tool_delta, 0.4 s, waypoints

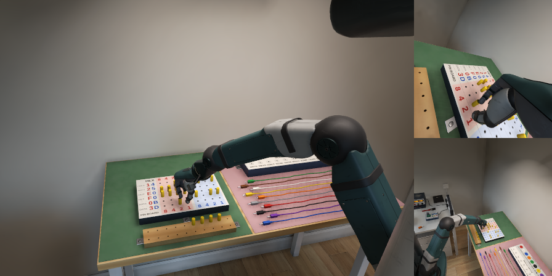R -61 625 782, -3 100 3, -71 -4 70, 9, tips 15 29 124, 15 63 125, 7 43 74. Camera 692, 1 45 89, 100 -3 0

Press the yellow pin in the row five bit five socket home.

R502491492505500499501t500500500i500503502m500500500
